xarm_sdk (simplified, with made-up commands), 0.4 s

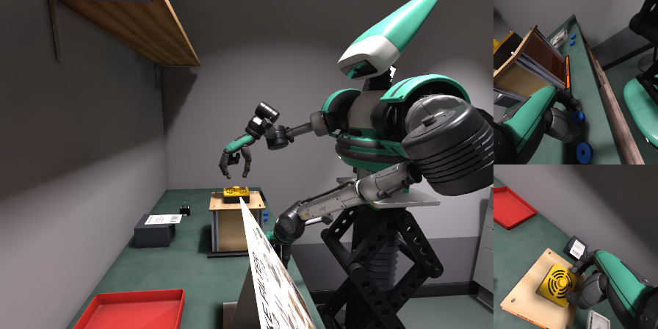R 447 -38 242, -2 -1 -100, 100 2 -2, 36, tips 15 21 124, 24 72 125, 7 72 125, -10 40 66, -22 40 59. L 334 138 15, 0 0 -100, -27 96 0, 19, tips 15 -29 124, 24 -63 125, 6 -63 125, -10 -43 56, -22 -42 51. Base. Camera 473 798 450, -7 -98 -21, -100 7 0
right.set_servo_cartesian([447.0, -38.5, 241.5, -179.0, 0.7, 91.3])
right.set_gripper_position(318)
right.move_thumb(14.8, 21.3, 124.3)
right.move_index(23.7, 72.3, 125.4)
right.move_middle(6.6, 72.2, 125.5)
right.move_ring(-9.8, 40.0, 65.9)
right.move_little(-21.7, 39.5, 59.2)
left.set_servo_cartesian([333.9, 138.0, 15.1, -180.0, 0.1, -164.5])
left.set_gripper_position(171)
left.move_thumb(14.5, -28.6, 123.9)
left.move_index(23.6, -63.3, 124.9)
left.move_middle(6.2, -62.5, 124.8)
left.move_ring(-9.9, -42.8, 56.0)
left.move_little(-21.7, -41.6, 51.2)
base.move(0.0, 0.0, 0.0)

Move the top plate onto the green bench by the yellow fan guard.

right.set_servo_cartesian([452.5, -30.1, 239.1, -179.1, 0.8, 89.8])
right.set_gripper_position(319)
right.move_thumb(14.9, 21.6, 124.3)
right.move_index(23.6, 71.8, 125.3)
right.move_little(-21.6, 39.5, 59.3)
left.set_servo_cartesian([333.5, 138.2, 13.6, -180.1, 0.0, -164.5])
left.set_gripper_position(39)
left.move_thumb(16.8, -43.9, 119.5)
left.move_index(22.1, -54.0, 122.0)
left.move_middle(6.1, -58.3, 123.3)
left.move_ring(-10.0, -43.1, 55.8)
left.move_little(-21.4, -41.6, 51.2)
base.move(0.0, -0.1, 0.0)
